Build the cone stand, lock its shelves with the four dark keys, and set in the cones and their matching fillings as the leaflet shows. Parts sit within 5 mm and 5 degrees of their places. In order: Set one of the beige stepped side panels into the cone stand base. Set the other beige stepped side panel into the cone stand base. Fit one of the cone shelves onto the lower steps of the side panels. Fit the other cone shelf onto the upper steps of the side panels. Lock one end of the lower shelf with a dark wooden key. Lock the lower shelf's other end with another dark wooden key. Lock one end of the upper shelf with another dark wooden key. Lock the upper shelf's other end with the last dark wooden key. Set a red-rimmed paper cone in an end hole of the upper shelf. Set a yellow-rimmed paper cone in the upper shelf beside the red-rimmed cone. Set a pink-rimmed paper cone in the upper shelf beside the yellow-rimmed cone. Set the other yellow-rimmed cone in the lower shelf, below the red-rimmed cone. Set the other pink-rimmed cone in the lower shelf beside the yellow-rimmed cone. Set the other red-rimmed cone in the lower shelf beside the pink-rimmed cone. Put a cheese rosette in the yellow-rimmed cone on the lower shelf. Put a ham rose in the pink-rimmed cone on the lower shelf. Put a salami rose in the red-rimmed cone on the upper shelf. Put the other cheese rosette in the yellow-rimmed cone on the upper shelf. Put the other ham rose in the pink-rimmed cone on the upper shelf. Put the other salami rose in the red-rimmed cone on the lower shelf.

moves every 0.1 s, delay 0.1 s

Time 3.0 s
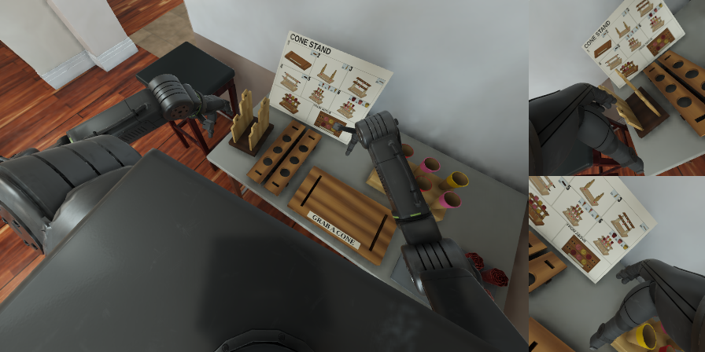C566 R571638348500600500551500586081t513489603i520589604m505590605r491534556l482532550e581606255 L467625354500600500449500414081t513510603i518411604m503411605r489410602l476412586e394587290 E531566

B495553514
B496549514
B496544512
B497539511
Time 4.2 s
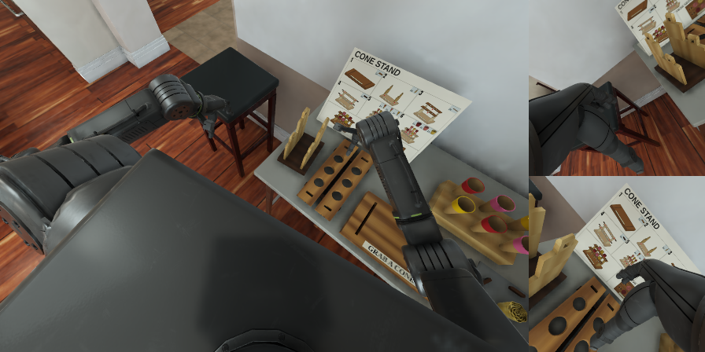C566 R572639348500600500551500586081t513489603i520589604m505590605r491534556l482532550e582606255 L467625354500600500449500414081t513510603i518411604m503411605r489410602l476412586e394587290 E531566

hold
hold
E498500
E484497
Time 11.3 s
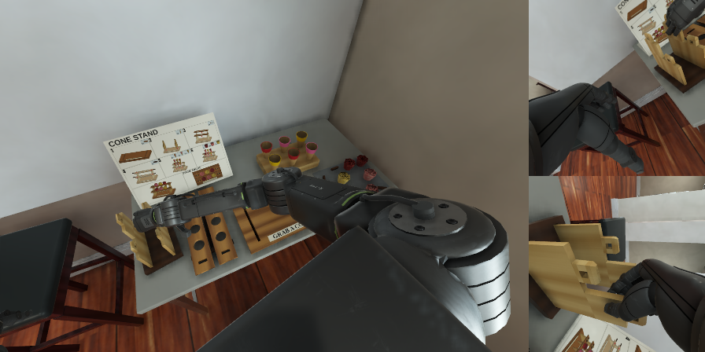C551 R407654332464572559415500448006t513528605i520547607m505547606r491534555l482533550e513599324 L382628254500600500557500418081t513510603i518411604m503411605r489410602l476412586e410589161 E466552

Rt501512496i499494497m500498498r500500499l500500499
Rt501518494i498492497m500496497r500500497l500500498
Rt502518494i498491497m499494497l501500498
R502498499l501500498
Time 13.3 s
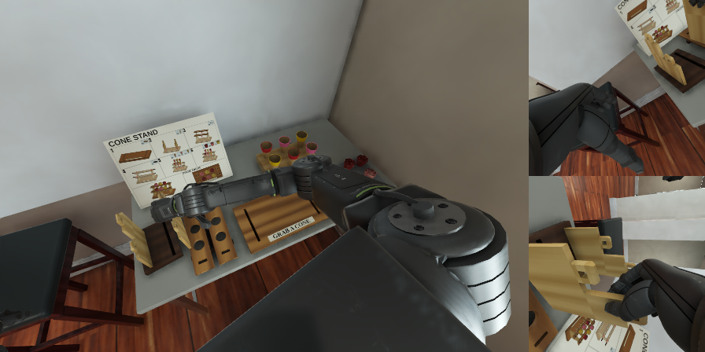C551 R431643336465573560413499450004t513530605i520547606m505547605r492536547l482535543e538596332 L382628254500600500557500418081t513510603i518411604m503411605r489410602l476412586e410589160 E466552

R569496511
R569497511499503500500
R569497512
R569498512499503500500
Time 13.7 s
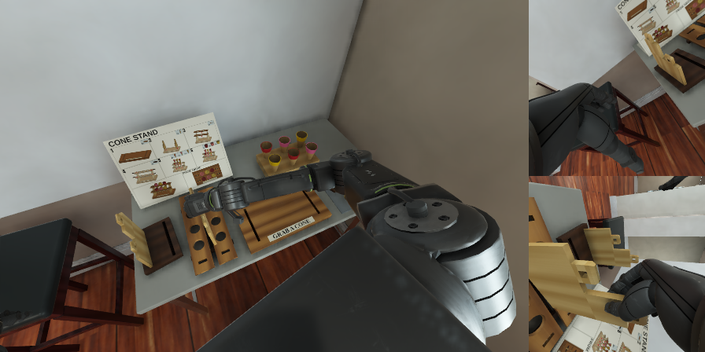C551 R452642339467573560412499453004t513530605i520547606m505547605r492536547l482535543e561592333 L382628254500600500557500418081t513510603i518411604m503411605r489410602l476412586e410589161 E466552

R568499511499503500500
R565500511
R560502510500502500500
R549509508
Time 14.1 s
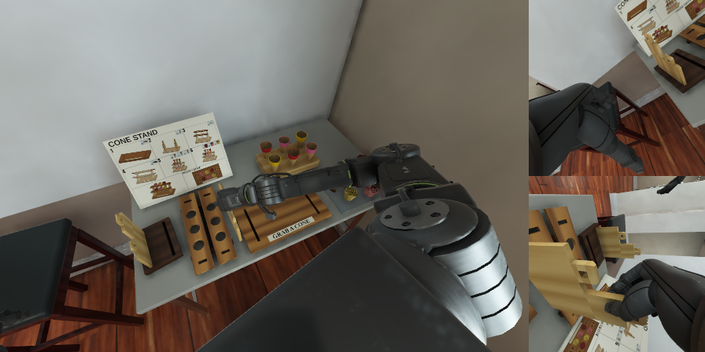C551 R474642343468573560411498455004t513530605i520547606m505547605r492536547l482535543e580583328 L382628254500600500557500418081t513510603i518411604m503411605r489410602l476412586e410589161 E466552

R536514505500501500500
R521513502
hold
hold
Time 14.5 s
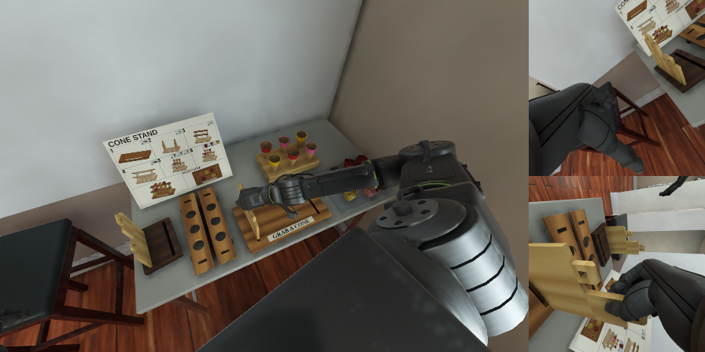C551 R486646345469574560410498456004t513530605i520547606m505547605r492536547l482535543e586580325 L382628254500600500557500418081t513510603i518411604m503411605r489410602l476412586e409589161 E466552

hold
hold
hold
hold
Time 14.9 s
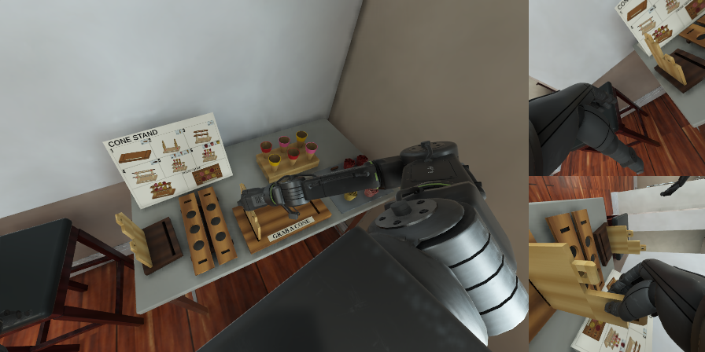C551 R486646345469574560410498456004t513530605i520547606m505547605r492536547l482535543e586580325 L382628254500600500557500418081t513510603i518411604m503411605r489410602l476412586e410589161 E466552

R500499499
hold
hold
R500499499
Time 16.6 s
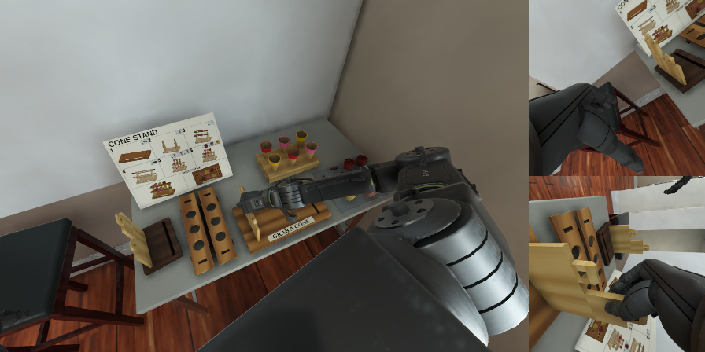C551 R485651345469574560410497457004t513530605i520547606m505547605r492536547l482535543e585584324 L382628254500600500557500418081t513510603i518411604m503411605r489410602l476412586e410589161 E466552

R502509499t501512496i499493498m500495498
R501506499500500500500t500504499i500498499m500498499
R501503499t500499500i500501500m500501500
Rt500499500i499501500m500501500
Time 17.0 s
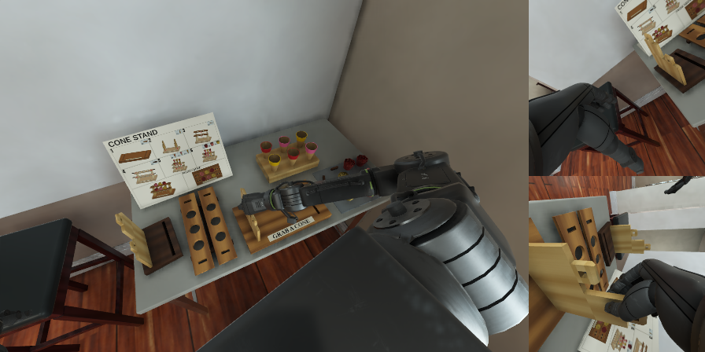C551 R485653345468574560410496457006t513529605i521547606m506548606r492536547l482535543e585585323 L382628254500600500557500418081t513510603i518411604m503411605r489410602l476412586e410589161 E466552

Rt500498500i499502500m500502500
Rt500498500i500502500m500502500
Rt500495500i500507500m500505500r500499501l500500501
Rt500491500i500511500m500510500r500499504l500499503
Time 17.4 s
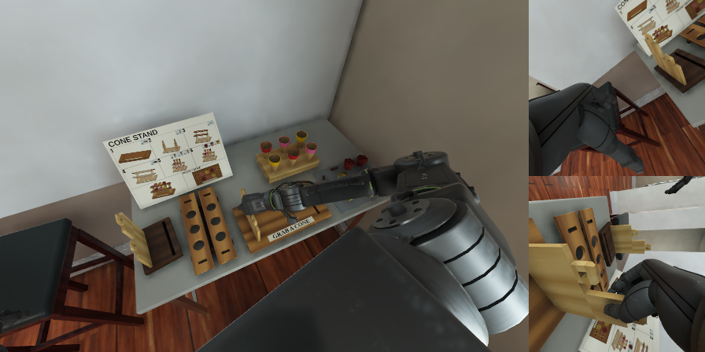C551 R486654345468574560410496457015t513525605i520553606m506552606r492535548l482535544e585585323 L382628254500600500557500418081t513510603i518411604m503411605r489410602l476412586e410589161 E466552

Ri500509499r500499503l500499502
Rr500499506l501499504
R500493499r500499504
R500479499r500500504l501499503
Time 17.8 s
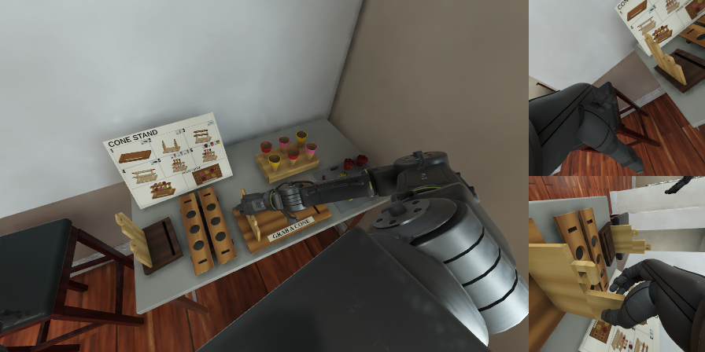C551 R485653345468574560410496457028t513519605i520560605m506560606r492534554l482533548e585585323 L382628254500600500557500418081t513510603i518411604m503411605r489410602l476412586e410589161 E466552

R498464498t500501499i500499500m500499499r500500502l500499502
R493451495500499500500
R482451489t500501500m500499500l500500501
R466466481501498500500e479499516
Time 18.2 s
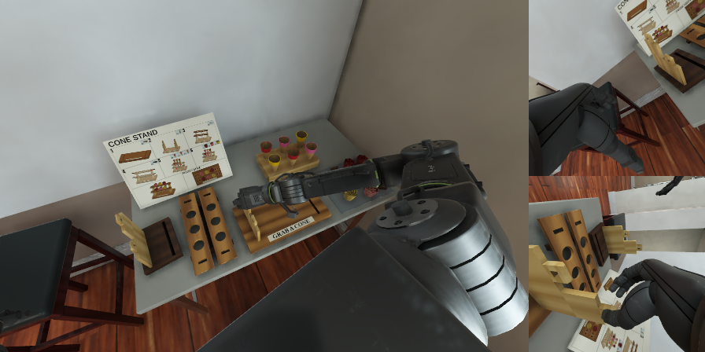C551 R483639344468574559410496456026t513520604i520559605m506559605r492534555l482532549e586578327 L382628254500600500557500418081t513510603i518411604m503411605r489410602l476412586e409589161 E466552

R452484473501498499500e463521515
R443497469e451534513
R440501468501498500500
R439503468501498500500
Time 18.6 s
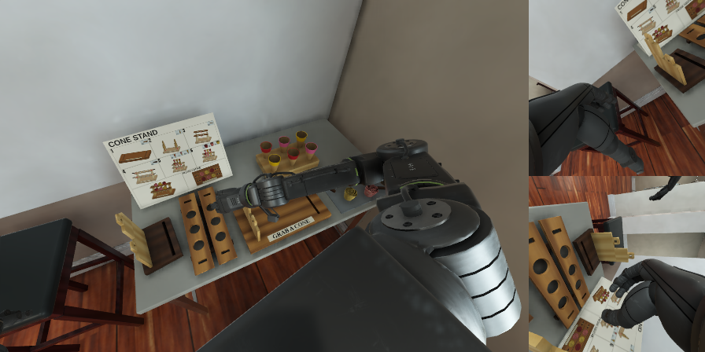C551 R462636333467574559411497454026t513520605i520559605m506558605r492534556l482533550e571587331 L382628254500600500557500418081t513510603i518411604m503411605r489410602l476412586e410589161 E466552

R439502470501498500500
R438503473501498500500
R436503478501498500500
R435503482501498500500
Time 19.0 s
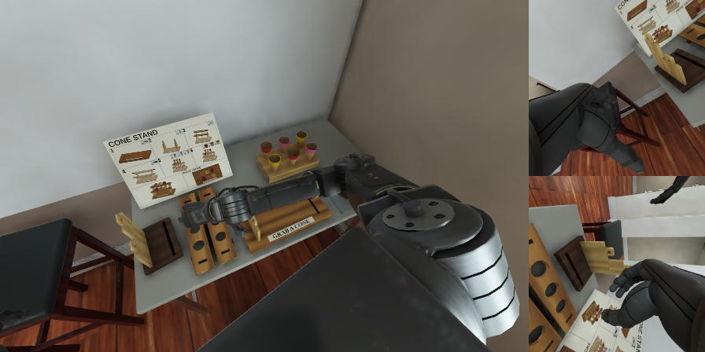C551 R440637325466573559412499452026t513520605i520559605m506558605r492534556l482533550e549598331 L382628254500600500557500418081t513510603i518411604m503411605r489410602l476412586e410589161 E466552

R434503486501498500500
R434503490e433503491
R433503494500498500500
R433503497500498500500
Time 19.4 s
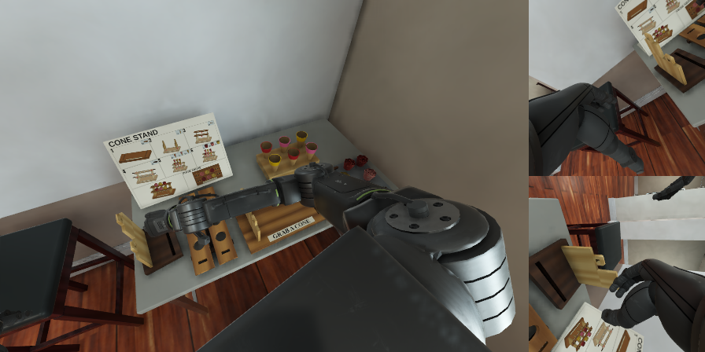C551 R417639321466573559413500451026t513520605i520559605m506558605r492534556l482533550e526600328 L382628254500600500557500418081t513510603i518411604m503411605r489410602l476412586e410589161 E466552

R435503499501498500500
R438503500501498501500
R445505500501498501500
R456511500
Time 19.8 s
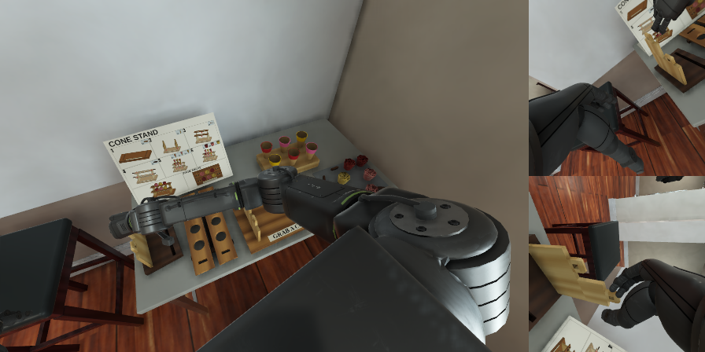C551 R398640321465573559414500449026t513520605i520559605m506558605r492534556l482533550e505596321 L382628254500600500557500418081t513510603i518411604m503411605r489410602l476412586e410589161 E466552

R470514501e466489482
R485511501e480492489
Re491495496
hold
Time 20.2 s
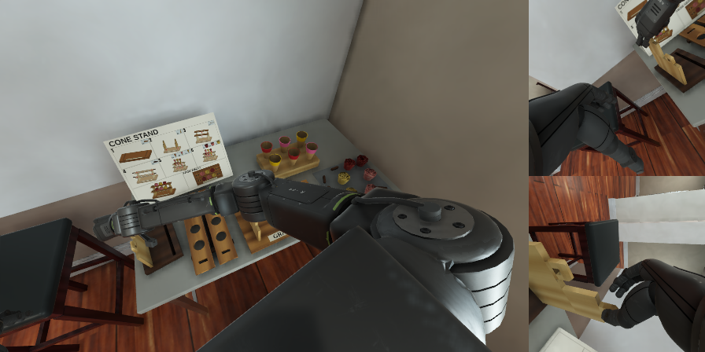C551 R389644321464572559414500448026t513520605i520559605m506558605r492534556l482533550e497593316 L383628254500600500557500418081t513510603i518411604m503411605r489410602l476412586e411589161 E466552

hold
hold
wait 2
R502500500
R503500501
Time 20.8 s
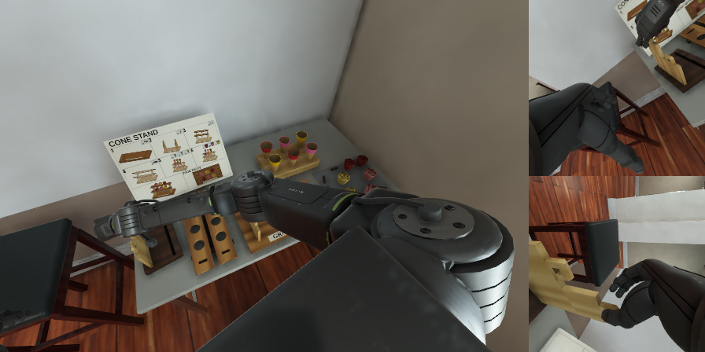C551 R389644321464572559414500448026t513520605i520559605m506558605r492534556l482533550e497593316 L382628254500600500557500418081t513510603i518411604m503411605r489410602l476412586e410589161 E466552

hold
hold
hold
R502512499500499500500
R502523498t500503500i500498500m500497500
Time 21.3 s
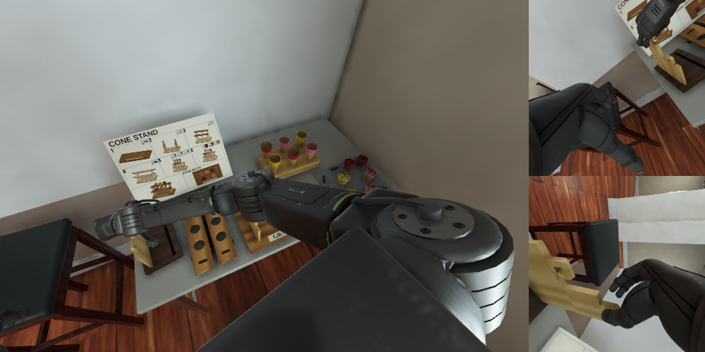C551 R390644322464572559414500448026t513520605i520559605m506558605r492534556l482533550e497594316 L382628254500600500557500418081t513510603i518411604m503411605r489410602l476412586e410589161 E466552

R502528498t500506500i500495500m500495500
R502522499m500495500
R502513499t500505500i500495500m500495500
Rt500505500i500495500m500495500
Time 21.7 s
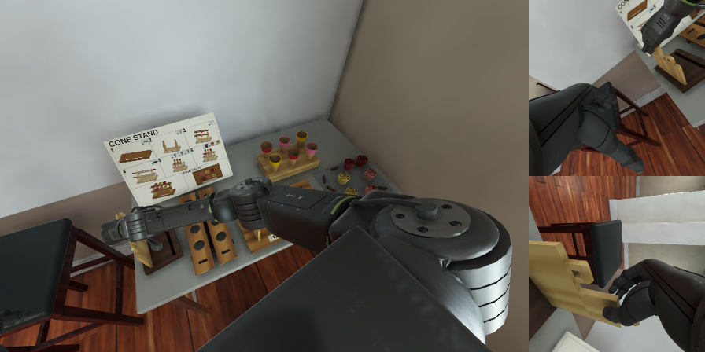C551 R390653321464572559415500448015t513526605i520554605m506553605r492534556l482533550e496596312 L382628254500600500557500418081t513510603i518411604m503411605r489410602l476412586e410589161 E466552

Rt500505500i500495500m500495500
Rt500505500i500495500m500494500
R501499499t500506500i500495500m500494500
Rt500501500i500495500m500500499
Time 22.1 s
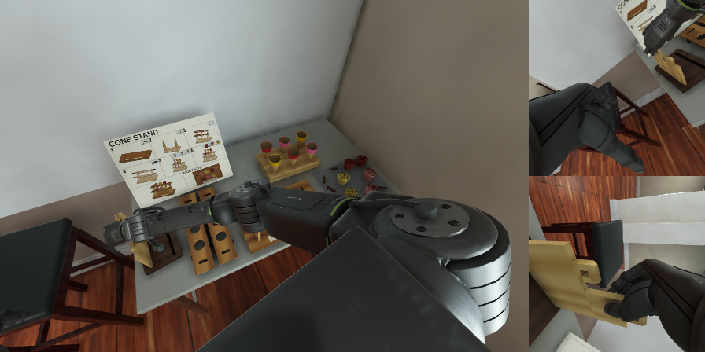C551 R390654321464572559415500448006t513529605i520548606m506548606r492534556l482533550e495597312 L382628254500600500557500418081t513510603i518411604m503411605r489410602l476412586e410589161 E466552

Rt500505498i499498499m499497498
Rt501512496i499497498m499495497r500500499l500500499
Rt502517494i498495497m499492497r500500497l500500498
R502498500t502518493i499493497l501500498
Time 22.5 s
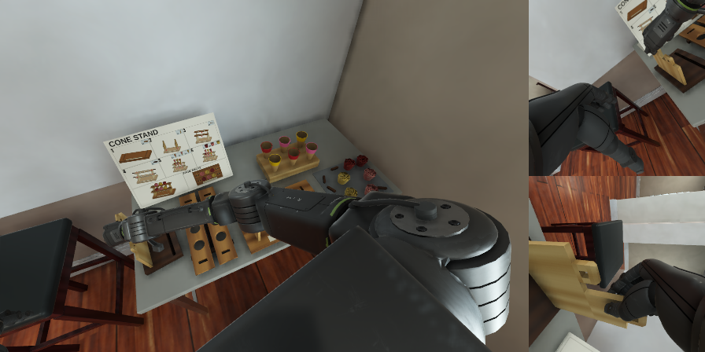C551 R390654321464572559415500448005t513530605i520548605m505548605r492534555l482533549e495597312 L382628254500600500557500418081t513510603i518411604m503411605r489410602l476412586e410589161 E466552

R502494500t502517494l501501498
R502489500m500491496r500500498l501501498
R501478499r500500498l500500498
R502471500
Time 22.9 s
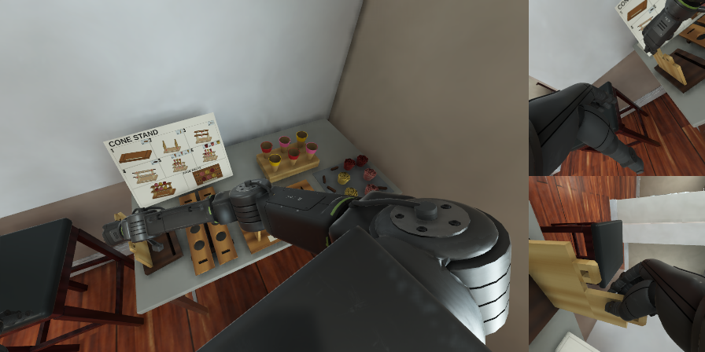C551 R390651321464572559415500448004t513531605i520547605m506547606r492534552l483533546e496596314 L383628254500600500557500418081t513510603i518411604m503411605r489410602l476412586e410589161 E466552

R502475500t501516494m499492496r500500498l500500498
R502485500
Rr500500498l500501498
R501498499
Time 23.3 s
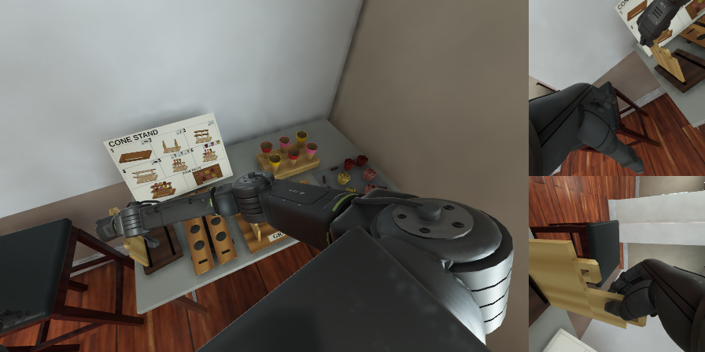C551 R390645321464572559415500447004t513531605i520547605m505547605r492534550l482533544e497594316 L382628254500600500557500418081t513510603i518411604m503411605r489410602l476412586e410589161 E466552

R501499499
R501497499r499501499l500501499
R502489500
R502481500
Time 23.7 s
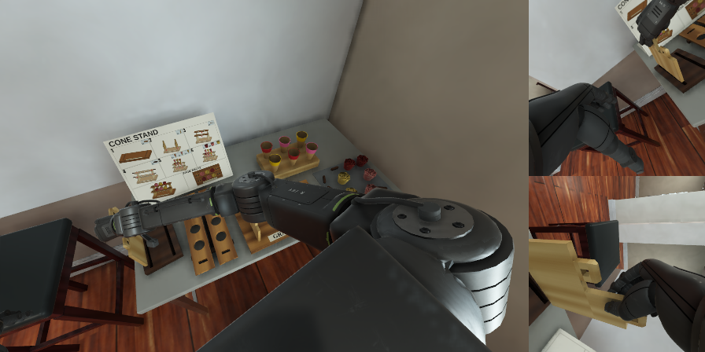C551 R390644321464572559415500447004t513531605i520547605m505547605r492534548l482534543e497594317 L383628254500600500557500418081t513510603i518411604m503411605r489410602l476412586e411589161 E466552

R502482500
R502489499r500501499
hold
hold
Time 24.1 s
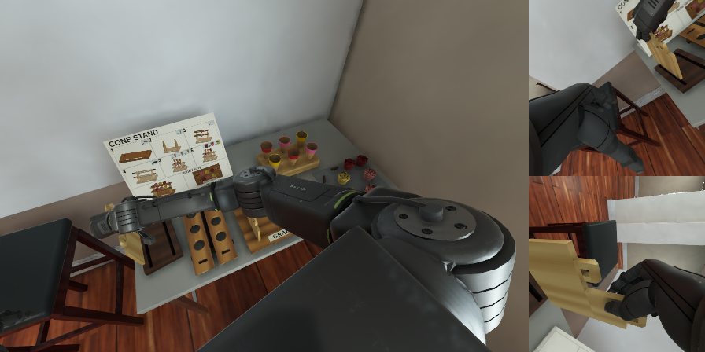C551 R390640321464572559415500448004t513531605i521547605m505547605r491535548l482535543e497592318 L382628254500600500557500418081t513510603i518411604m503411605r489410602l476412586e410589161 E466552

hold
B500497500
B498487500
B496472499
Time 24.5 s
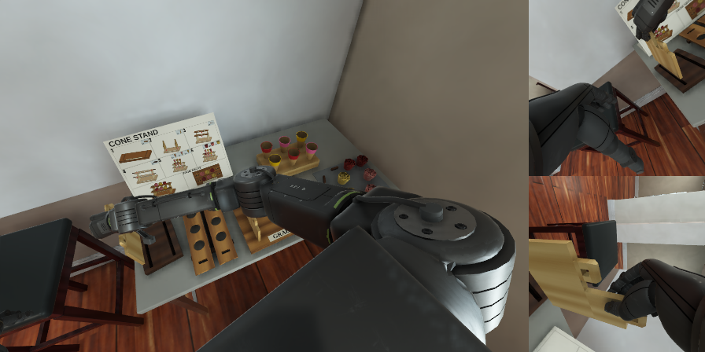C551 R390640322464572559415500448004t513531605i521548605m505547605r491535547l482535543e499592319 L383628254501600500557500418081t513510603i518411604m503411605r489410602l476412586e412589162 E466552

B495458499
B494448499
B493442499
B492439498
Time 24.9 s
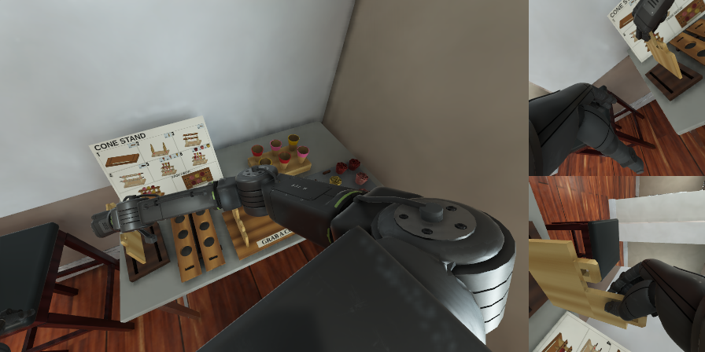C551 R391639322464572559415500448004t513531605i521548605m505547605r491535547l482535543e498592319 L383628254500600500557500418081t513510603i518411604m503411605r489410602l476412586e410589161 E466552

B492440499
B493445499
B494454499
B496465499
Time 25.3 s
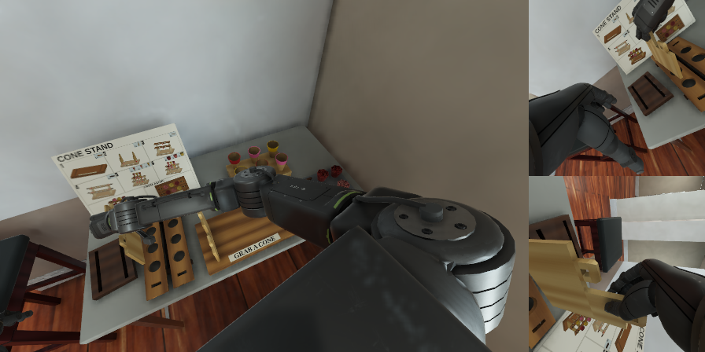C552 R389639321464572559415500448004t513531605i521548605m505547605r491535547l482535543e496592318 L382628254500600500557500418081t513510603i518411604m503411605r489410602l476412586e409589160 E466552

B498479499
hold
hold
Rt500516494i498492497m500493497r500501499
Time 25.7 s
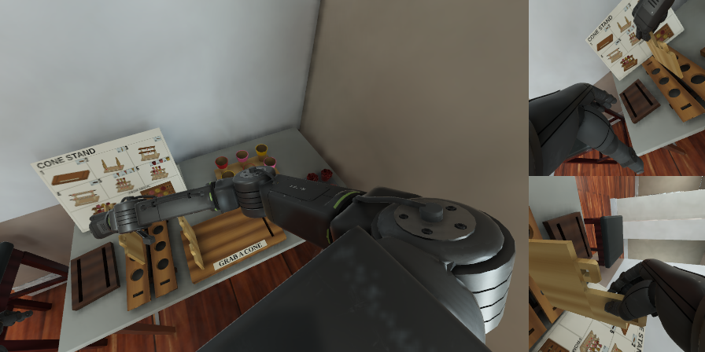C552 R389640321464572559415500447004t513531605i521548605m505547605r491535547l482535543e496592317 L382628253500600500557500418081t513510603i518411604m503411605r489410602l476412586e409589160 E466552

hold
hold
hold
hold
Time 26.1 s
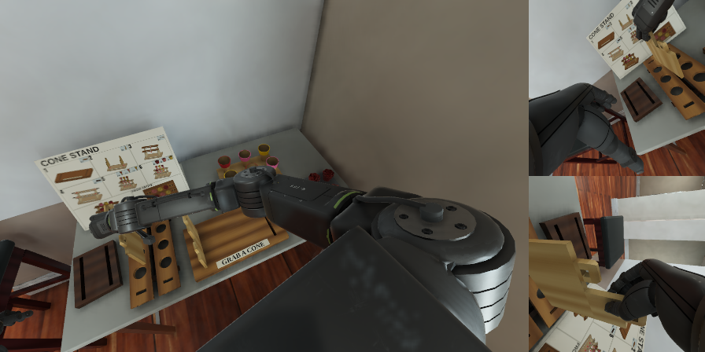C551 R390640321464572559415500447004t513531605i520547605m506547606r492536547l482535543e498592319 L383628254500600500557500418081t513510603i518411604m503411605r489410602l476412586e411589161 E466552

hold
hold
hold
hold
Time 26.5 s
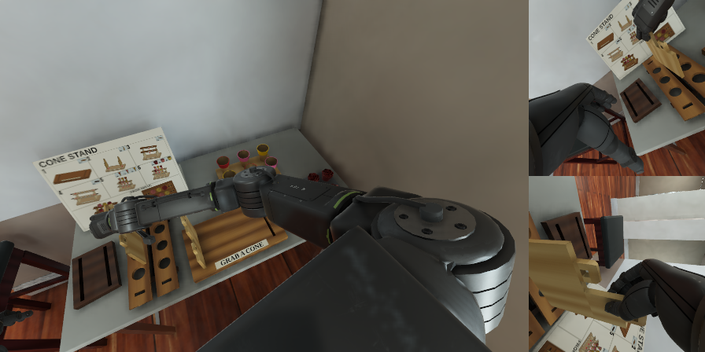C551 R390640321464572559415500448004t513531605i520547605m506547606r492536547l482535543e497592318 L382628254500600500557500418081t513510603i518411604m503411605r489410602l476412586e411589161 E466552

hold
R504484500
R505468500
R508451501
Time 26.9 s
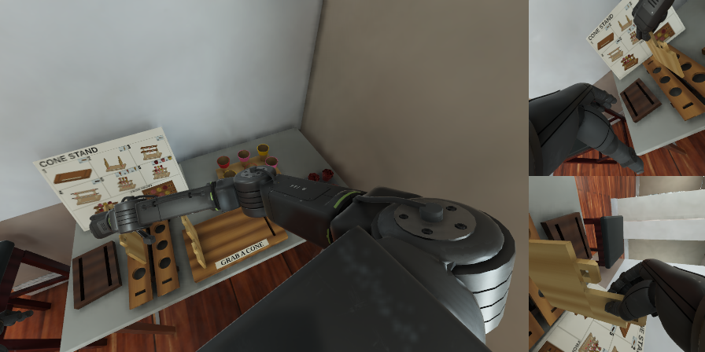C551 R390637321464572559415500448004t513531605i520547605m506547606r492536547l482535543e498591320 L383628254500600500557500418081t513510603i518411604m503411605r489410602l476412586e410589161 E466552

R513444502
R522440505500501500500
R531442508
R542448511
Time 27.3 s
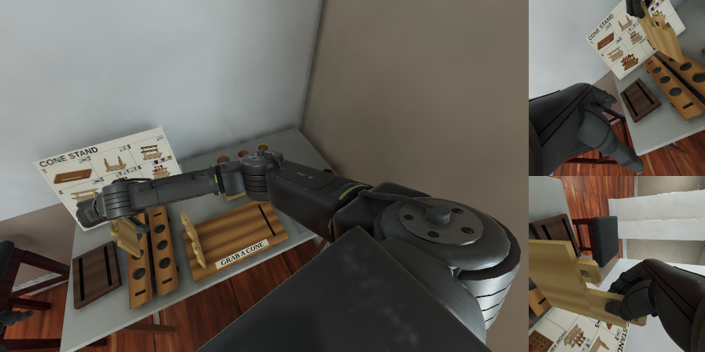C551 R396616323464572559415500448004t513531605i520547605m506547606r492536547l482535543e504584329 L383628254500600500557500418081t513510603i518411604m503411605r489410602l476412586e411589161 E466552

R550456513500501500500
R556464514e546484528
R560473515e551486525
R563481516500502499500e556489521
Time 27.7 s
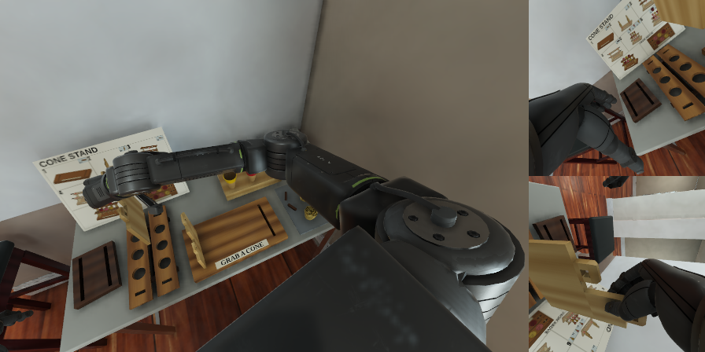C551 R414603327464572560414500448004t513531605i520547605m506547606r492536547l482535543e519579338 L382628254500600500557500418081t513510603i518411604m503411605r489410602l476412586e410589161 E466552

R565488517e560492516
R566494517e564493511
R567499517e568493506
R567503517500501500500e571491501
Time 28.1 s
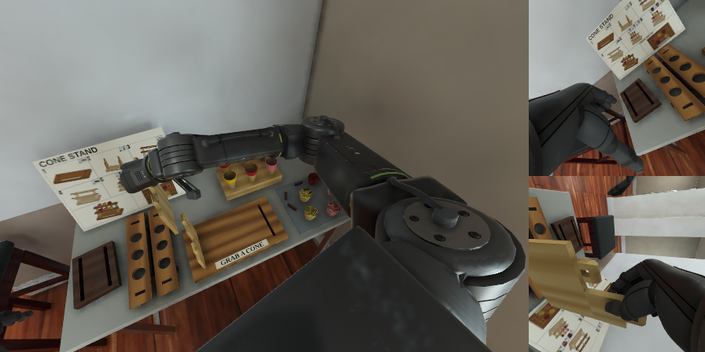C551 R435600333465572560414500450004t513531605i520547605m506547606r492536547l482535543e540576343 L382628254500600500557500418081t513510603i518411604m503411605r489410602l476412586e410589161 E466552

R567506517
R567509516500502500500
R566511516
R565515516
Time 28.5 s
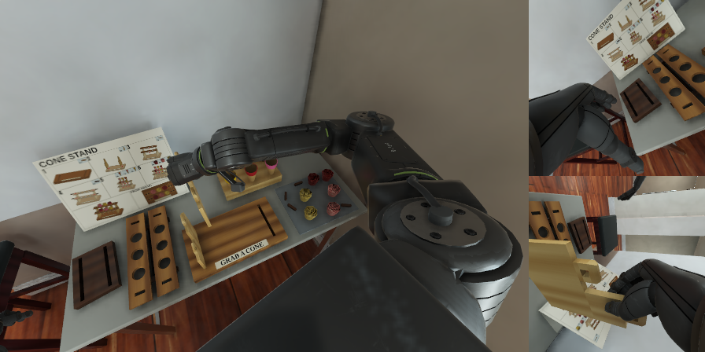C551 R455602338465572561413500451004t513531605i520547605m506547606r492536547l482535543e565572340 L382628254500600500557500418081t513510603i518411604m503411605r489410602l476412586e410589160 E466552

R564519516500501499500
R562523516
R560527515500502499500
R556533514
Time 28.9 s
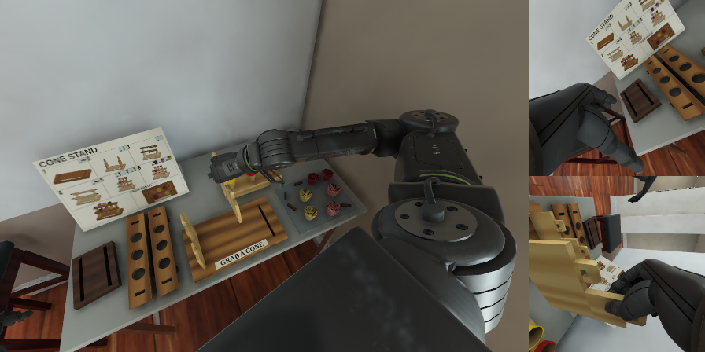C551 R479610345466572561412500452004t513531605i520547605m506547606r492536547l482535543e586565331 L382628254500600500557500418081t513510603i518411604m503411605r489410602l476412586e410589161 E466552

R552539513
R545546511500501500500
R538552509
R529555506
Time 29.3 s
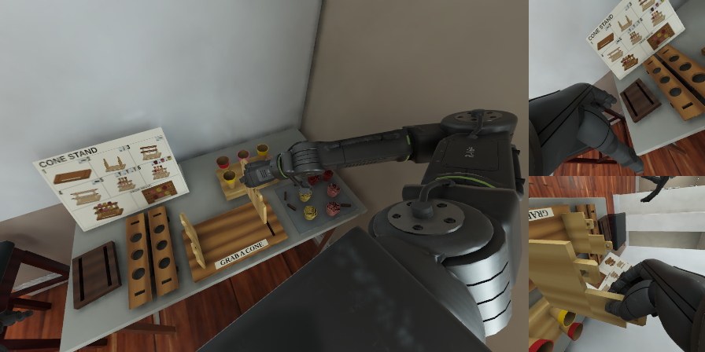C551 R495625350467572562412500453004t513531605i520547605m506547606r492536547l482535543e595562324 L382628254500600500557500418081t513510603i518411604m503411605r489410602l476412586e409589161 E466552

R520554503
R512549500
R507541499500501499500
R504527499
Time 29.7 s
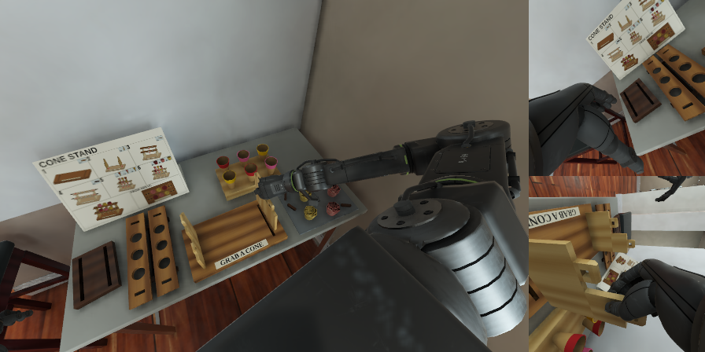C551 R500643351467572561412500453004t513531605i520547605m506547606r492536547l482535543e594569322 L382628254500600500557500418081t513510603i518411604m503411605r489410602l476412586e409589161 E466552

hold
hold
hold
hold
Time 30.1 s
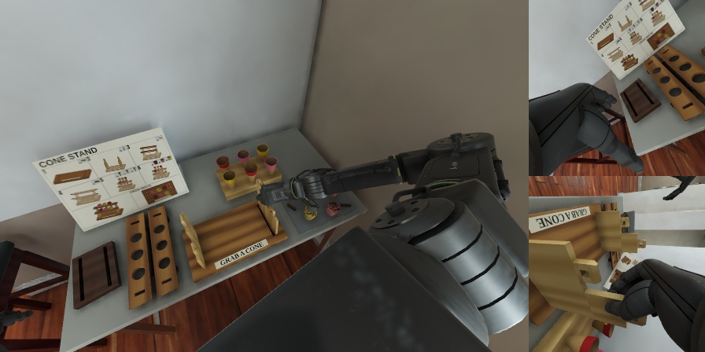C551 R500646351468572562411500454004t513531605i520547605m506547606r492536547l482535543e594572322 L382628254500600500557500418081t513510603i518411604m503411605r489410602l476412586e409589161 E466552

hold
hold
R499498498
hold
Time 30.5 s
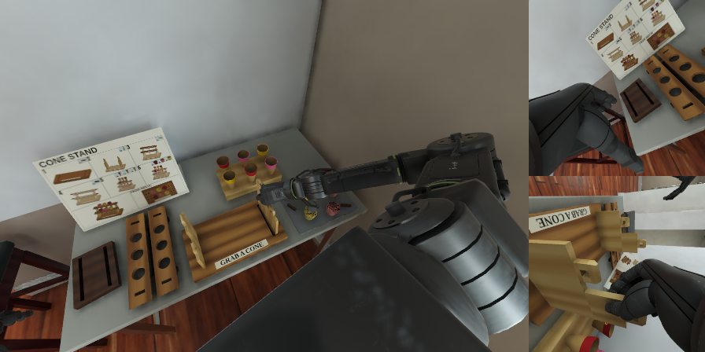C551 R500646351468572562411500454004t513531605i520547605m506547606r492536547l482535543e594572322 L382628254500600500557500418081t513510603i518411604m503411605r489410602l476412586e409589161 E466552

hold
hold
hold
R498502498
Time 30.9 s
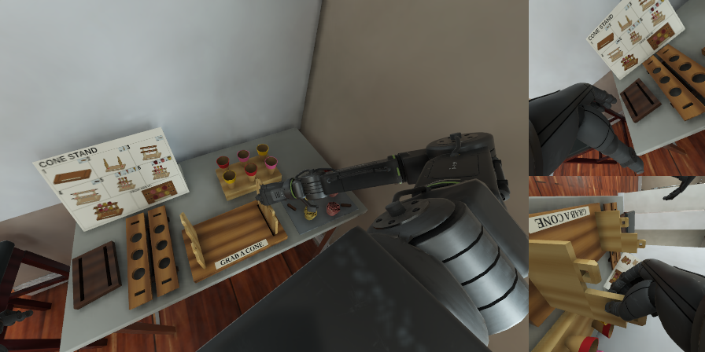C551 R500646351468572562411500454004t513531605i520547605m506547606r492536547l482535543e594572322 L382628254500600500557500418081t513510603i518411604m503411605r489410602l476412586e409589161 E466552

R496504497501501501500
hold
hold
hold
